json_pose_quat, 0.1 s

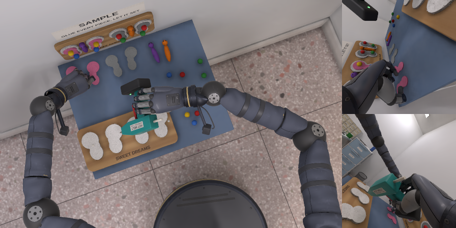R 523 200 945, 14 70 -70, -15 71 69, 22, tips 16 26 125, 22 64 125, 5 63 125, -12 62 122, -28 60 109. L 665 416 800, 48 15 -87, -30 96 0, 19, tips 16 -23 107, 17 -71 108, 6 -43 74, -10 -40 66, -21 -39 60. Base. Camera 318 136 2164, 14 -2 -99, -13 -99 0
{"right": {"position": [0.523, 0.200, 0.945], "rotation": [0.092, -0.042, 0.920, 0.378], "gripper": 0.022, "thumb": [0.016, 0.026, 0.125], "index": [0.022, 0.064, 0.125], "middle": [0.005, 0.063, 0.125], "ring": [-0.012, 0.062, 0.122], "little": [-0.028, 0.060, 0.109]}, "left": {"position": [0.665, 0.416, 0.800], "rotation": [0.256, -0.144, 0.955, 0.040], "gripper": 0.019, "thumb": [0.016, -0.023, 0.107], "index": [0.017, -0.071, 0.108], "middle": [0.006, -0.043, 0.074], "ring": [-0.010, -0.040, 0.066], "little": [-0.021, -0.039, 0.060]}, "base": [0.000, 0.000, 0.000]}

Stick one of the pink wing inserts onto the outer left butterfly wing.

{"right": {"position": [0.523, 0.200, 0.946], "rotation": [0.093, -0.043, 0.920, 0.379], "gripper": 0.007, "thumb": [0.015, 0.060, 0.112], "index": [0.021, 0.049, 0.120], "middle": [0.004, 0.055, 0.121], "ring": [-0.012, 0.057, 0.120], "little": [-0.026, 0.058, 0.108]}, "left": {"position": [0.678, 0.419, 0.790], "thumb": [0.017, -0.023, 0.107], "index": [0.016, -0.070, 0.108], "little": [-0.021, -0.039, 0.059]}}
